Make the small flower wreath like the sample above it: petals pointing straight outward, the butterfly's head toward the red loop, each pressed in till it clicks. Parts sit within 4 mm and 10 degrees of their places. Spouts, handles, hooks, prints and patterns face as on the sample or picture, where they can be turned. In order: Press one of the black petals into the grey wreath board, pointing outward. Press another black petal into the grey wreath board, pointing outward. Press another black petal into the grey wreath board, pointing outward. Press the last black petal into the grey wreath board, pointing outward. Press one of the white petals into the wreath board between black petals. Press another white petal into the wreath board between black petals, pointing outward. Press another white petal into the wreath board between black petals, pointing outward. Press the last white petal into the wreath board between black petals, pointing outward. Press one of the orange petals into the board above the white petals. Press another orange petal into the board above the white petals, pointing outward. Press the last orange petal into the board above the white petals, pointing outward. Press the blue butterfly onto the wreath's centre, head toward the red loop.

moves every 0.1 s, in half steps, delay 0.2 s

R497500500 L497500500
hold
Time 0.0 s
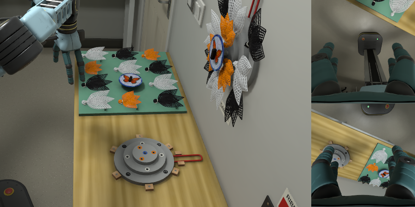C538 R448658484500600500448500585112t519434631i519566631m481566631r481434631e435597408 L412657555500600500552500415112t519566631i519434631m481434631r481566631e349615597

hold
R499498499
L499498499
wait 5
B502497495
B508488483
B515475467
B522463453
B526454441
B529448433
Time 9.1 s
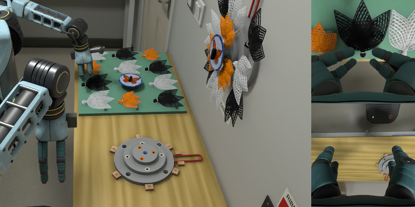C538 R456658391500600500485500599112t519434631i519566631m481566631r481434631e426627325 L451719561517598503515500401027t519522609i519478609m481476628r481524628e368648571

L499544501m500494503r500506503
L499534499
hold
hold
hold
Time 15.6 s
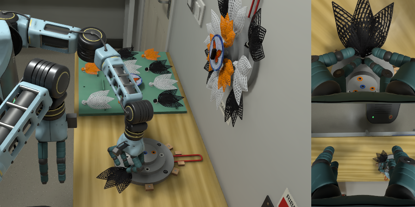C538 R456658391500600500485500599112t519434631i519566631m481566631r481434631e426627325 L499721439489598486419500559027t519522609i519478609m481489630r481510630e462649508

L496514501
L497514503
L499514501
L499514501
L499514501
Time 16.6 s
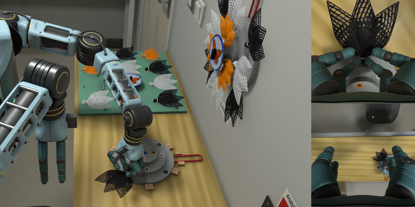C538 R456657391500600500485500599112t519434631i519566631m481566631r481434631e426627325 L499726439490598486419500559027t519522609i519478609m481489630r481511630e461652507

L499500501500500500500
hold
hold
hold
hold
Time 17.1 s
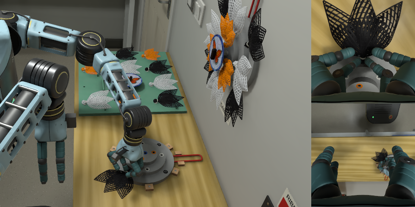C538 R456658391500600500485500599112t519434631i519566631m481566631r481434631e426627326 L499726439490599486419500559027t519522609i519478609m481489630r481511630e461652507

hold
Lm500509496r500491496
Lm500491499r500509499
L496502501m500493498r500507498
Lm500493498r500507498
Lm500490500r500510500
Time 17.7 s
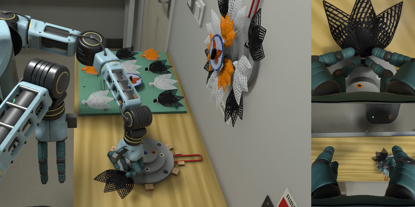C538 R456658391500600500485500599112t519434631i519566631m481566631r481434631e426627325 L499727439490599486419500559027t519522609i519478609m481484629r481516629e461652507

Lm500489502r500511502
Lm500492502r500508502
L499498501m500496502r500504502
hold
hold
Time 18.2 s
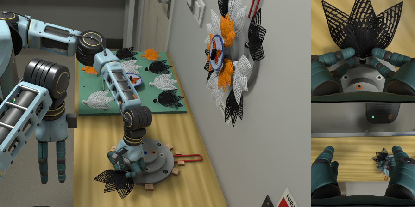C538 R456657391500600500485500599112t519434631i519566631m481566631r481434631e426627325 L499727439490599486419500559027t519522609i519478609m481473630r481527630e461652507

hold
L497476503
L497452506500498500500
L492418529499488501500
L487400560497476503500
L480412605496458504500
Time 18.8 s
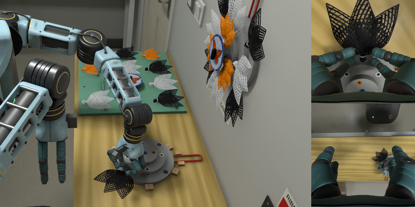C538 R456658391500600500485500599112t519434631i519566631m481566631r481434631e426627325 L499721440490598486418500557027t519522609i519478609m481473631r481527631e462649509

L474436643493442504500
L470464668493432504500
L469482680493428504500
L470492684493426504500e403486661
L470498684491426502500e390486646
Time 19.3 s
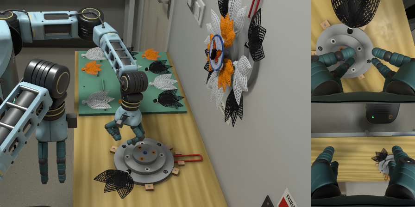C538 R456658391500600500485500599112t519434631i519566631m481566631r481434631e426627325 L495709465495598479403501525027t519522609i519478609m481473631r481527631e455641539

L473498684491428502500
L474500686490428501500
L477498686492430500500
L479500687492430500500
L479500687493432498500
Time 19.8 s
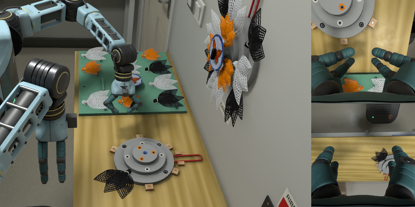C538 R456657391500600500485500599112t519434631i519566631m481566631r481434631e426627325 L491708503508596472404500473027t519522609i519478609m481473631r481527631e432640565

L480502686493432498500
L480502686496434498500
L480500686497434497500
L480500686497436497500
L479500684496436496500
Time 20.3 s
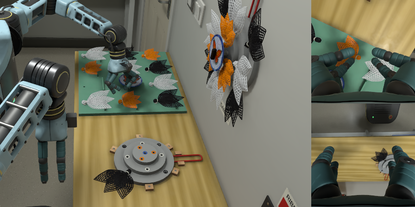C538 R456657391500600500485500599112t519434631i519566631m481566631r481434631e426627325 L489708535520594474421499438027t519522609i519478609m481473631r481527631e407642575

L476500684497438494500
L476500684497438494500
L476498684499440493500
L473498684499440493500
L472498683499440493500
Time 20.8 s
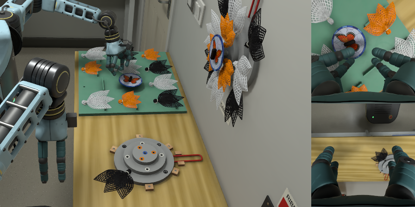C538 R456657391500600500485500599112t519434631i519566631m481566631r481434631e426627325 L486708570533593482453499412027t519522609i519478609m481473631r481527631e393643576

L470498681500442494500
L468500681500442494500
L469500680502444493500
L466510674502444493500
L468522661503448494500e542504502
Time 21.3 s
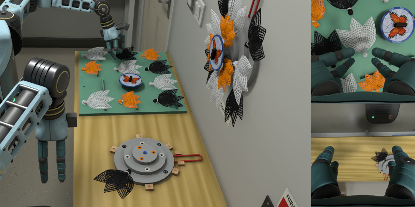C538 R456657391500600500485500599112t519434631i519566631m481566631r481434631e426627325 L481708606541591494489498401027t519522609i519478609m481473631r481527631e391643576

L475538621504462496500e544506501
L482546578504474499500e540504499
L490536539
L495520518504494499500
L497508506
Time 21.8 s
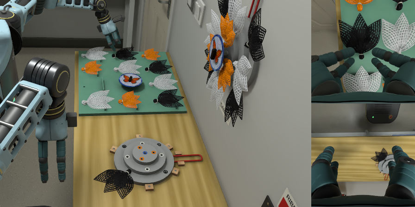C538 R456657392500600500485500599112t519434631i519566631m481566631r481434631e426627325 L477715628543590505513499401027t519522609i519478609m481473631r481527631e398644576

hold
hold
hold
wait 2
L499498496
L499496493
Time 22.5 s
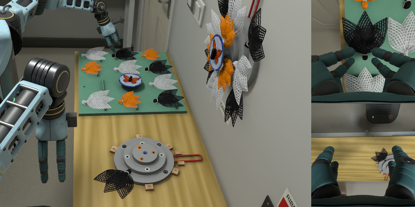C538 R456657391500600500485500599112t519434631i519566631m481566631r481434631e426627325 L477716629544590506514500401027t519522609i519478609m481473631r481527631e399644576

hold
L500496494
hold
hold
L500514497500498500500
L502530496
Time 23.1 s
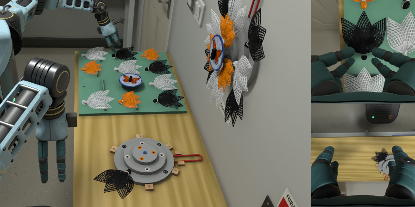C538 R456657391500600500485500599112t519434631i519566631m481566631r481434631e426627325 L477716628544590506514500401027t519522609i519478609m481473631r481527631e398644576

L502544493
L500550494500498500500
L500544494
L500532497500498500500
L499518499
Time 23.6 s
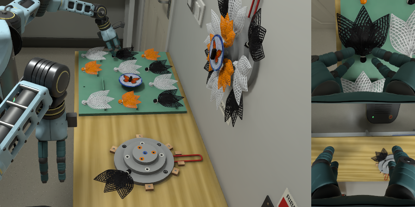C538 R456657391500600500485500599112t519434631i519566631m481566631r481434631e426627325 L478724628544590507515500401027t519522609i519478609m481473631r481527631e401646576

hold
hold
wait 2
Lm500509501r500491501
Lm500514498r500486498
Lm500514498r500485497
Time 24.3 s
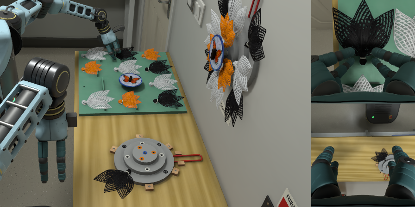C538 R456657391500600500485500599112t519434631i519566631m481566631r481434631e426627325 L478726628543590507516500401027t519522609i519478609m481474631r481526631e402647576

Lm500515496r500485496
Lm500513496r500486496
Lm500513496r500487496
Lm500514495r500486495
hold
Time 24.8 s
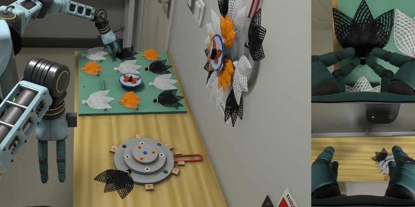C538 R456657391500600500485500599112t519434631i519566631m481566631r481434631e426627325 L478726628543590507516500401027t519522609i519478609m481488630r481511630e402647576

hold
L499478499
L500454494500498500500
L505418476500488500500
L512394451499476501500
L522400412500454500500
L533422378500434500500
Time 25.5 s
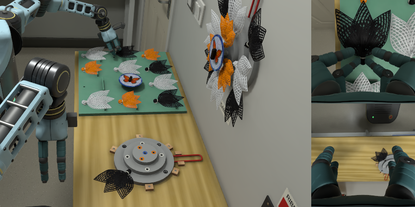C538 R456657392500600500485500599112t519434631i519566631m481566631r481434631e426627325 L478719626543590508519500402027t519522609i519478609m481488630r481511630e397644576

L537452350501418499500
L539472335503410497500
L536486326503408497500
L529492322503408497500
L524496318500408497500e601490495
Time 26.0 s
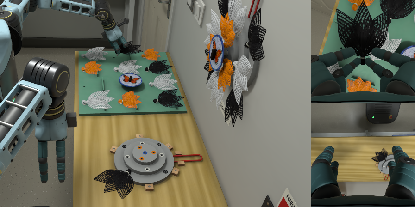C538 R456657391500600500485500599112t519434631i519566631m481566631r481434631e426627326 L484707602534590526560500420027t519522609i519478609m481488630r481511630e392643576

Re500500500 L518498318500410497500e622486486
L514500317500412500500
L511500319500416500500
L508500319500418503500
L507500318500420503500
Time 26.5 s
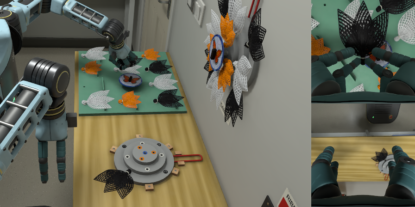C538 R456657391500600500485500599112t519434631i519566631m481566631r481434631e426627325 L488707568515590541595499468027t519522609i519478609m481488630r481511630e414641573

L506500316500422503500
L507500315499426501500e638508404
L507502315499428501500e627504393
L507500318499428501500e616496384
Re500498500 L507500318499430501500e602484372
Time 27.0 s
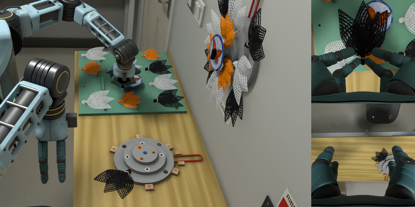C538 R456658391500600500485500599112t519434631i519566631m481566631r481434631e426627326 L490707530491590543597499524027t519522609i519478609m481489630r481511630e440642558

L508500319499430501500e590492367
L511504319499432501500e577504362
L514512322499434501500e563508359
L513534336497440500500e549520361
L512558356497448500500
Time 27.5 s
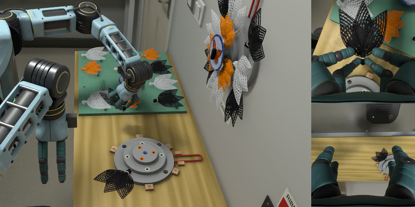C538 R456658391500600500485500599112t519434631i519566631m481566631r481434631e426627325 L492707496472589535577499564027t519522609i519478609m481489630r481511630e457641533

L508570398497464500500
L503570441
L500550473
hold
L497512497
